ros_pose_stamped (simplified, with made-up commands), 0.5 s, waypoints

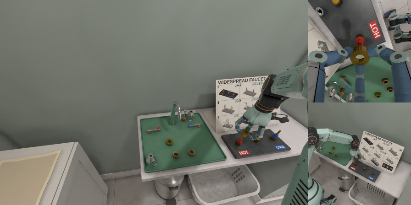R 363 -288 119, 0 0 -100, -52 85 0, 26, tips 0 -21 144, 19 11 145, -18 11 145. Base. Camera 59 196 604, 77 -12 -63, -16 -99 0
pose: {position: {x: 0.3628, y: -0.2880, z: 0.1192}, orientation: {x: 0.272, y: -0.962, z: 0.001, w: 0.001}}
gripper: {position: 0.0262}
thumb: {thumb_x: 0.0000, thumb_y: -0.0208, thumb_z: 0.1441}
index: {index_x: 0.0188, index_y: 0.0114, index_z: 0.1446}
middle: {middle_x: -0.0176, middle_y: 0.0106, middle_z: 0.1451}
base: {forward: 0.0000, left: 0.0000, turn_left: 0.000}

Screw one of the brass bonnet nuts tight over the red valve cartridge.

pose: {position: {x: 0.3628, y: -0.2881, z: 0.1048}, orientation: {x: 0.272, y: -0.962, z: 0.001, w: 0.000}}
gripper: {position: 0.0340}
thumb: {thumb_x: 0.0000, thumb_y: 0.0159, thumb_z: 0.1175}
index: {index_x: -0.0245, index_y: -0.0152, index_z: 0.0996}
middle: {middle_x: 0.0264, middle_y: -0.0153, middle_z: 0.0982}
base: {forward: -0.0002, left: -0.0002, turn_left: 0.000}
